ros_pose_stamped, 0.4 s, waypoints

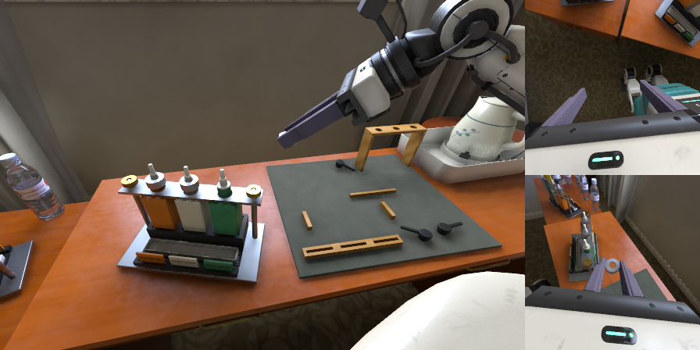R 425 -301 236, 61 41 -67, 56 -83 0, 32. L 280 301 366, 0 0 -100, 0 -100 0, 128. Base. Head -34 37. Camera 142 -48 431, 66 -44 -61, -56 -83 0
right_pose: {position: {x: 0.4255, y: -0.3008, z: 0.2361}, orientation: {x: -0.874, y: -0.268, z: -0.387, w: 0.118}}
right_gripper: {position: 0.0325}
left_pose: {position: {x: 0.2804, y: 0.3010, z: 0.3664}, orientation: {x: 1.000, y: 0.001, z: 0.001, w: 0.000}}
left_gripper: {position: 0.1280}
base: {forward: 0.0000, left: 0.0000, turn_left: 0.000}
head: {pan: -0.593, tilt: 0.652}

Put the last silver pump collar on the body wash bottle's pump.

right_pose: {position: {x: 0.4480, y: -0.1842, z: 0.2306}, orientation: {x: -0.873, y: -0.267, z: -0.390, w: 0.121}}
right_gripper: {position: 0.0005}
left_pose: {position: {x: 0.2805, y: 0.3010, z: 0.3664}, orientation: {x: 1.000, y: 0.001, z: 0.001, w: 0.001}}
head: {pan: -0.592, tilt: 0.652}
